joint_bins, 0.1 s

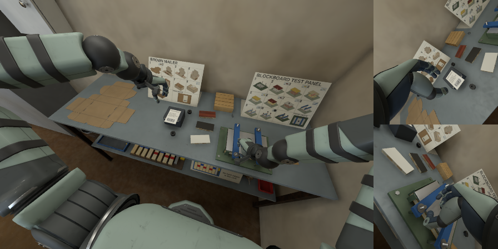R joints 133 11 12 129 4 33 -20, 457 -147 128, 4 1 -100, 96 27 4, 22, tips 13 15 91, 14 63 92, 6 37 62, -8 34 56. L joints 161 47 37 118 51 -10 -34, 484 244 349, 0 0 -100, -99 17 -1, 36, tips 12 -15 104, 20 -63 105, 6 -63 105, -8 -34 55. Torso joints 820. Base. Head 17 53. Camera 126 23 695, 58 18 -80, 29 -96 0

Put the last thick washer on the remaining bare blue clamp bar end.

128 128 128 127 128 127 128 69 128 128 128 128 128 128 128 128 128 128 128 128 127 128 128 127 127 128 127 112 128 128 128 128 128 128 128 128 128 128 128 128 128 130 129 128 128 128
